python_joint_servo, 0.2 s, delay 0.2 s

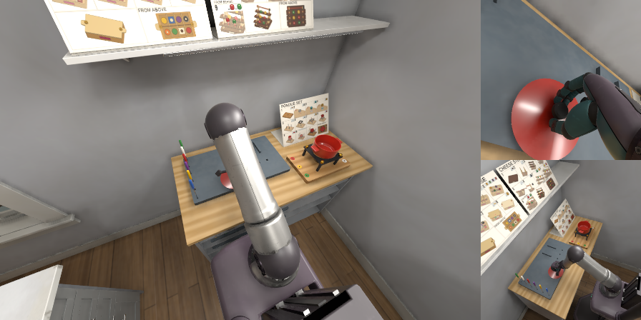R joints -6 49 -17 115 -26 -23 33, 535 -54 59, 0 0 -100, 99 -11 0, 26, tips 15 25 125, 24 66 125, 6 66 125, -10 40 66, -21 39 60. Torso joints 810. Base. Camera 14 123 832, 60 -26 -76, -39 -92 0
arm.servo_j([-0.102, 0.861, -0.298, 2.005, -0.457, -0.397, 0.572])
arm.gripper.move(0.026)
arm.move_thumb(0.015, 0.025, 0.125)
arm.move_index(0.024, 0.066, 0.125)
arm.move_middle(0.006, 0.066, 0.125)
arm.move_ring(-0.010, 0.040, 0.066)
arm.move_little(-0.021, 0.039, 0.060)
torso.move(0.810)
base.move(0.000, 0.000, 0.000)

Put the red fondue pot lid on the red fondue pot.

arm.gripper.move(0.005)
arm.move_thumb(0.017, 0.045, 0.119)
arm.move_index(0.023, 0.055, 0.123)
arm.move_middle(0.006, 0.057, 0.122)
arm.move_ring(-0.010, 0.040, 0.064)
arm.move_little(-0.021, 0.039, 0.057)
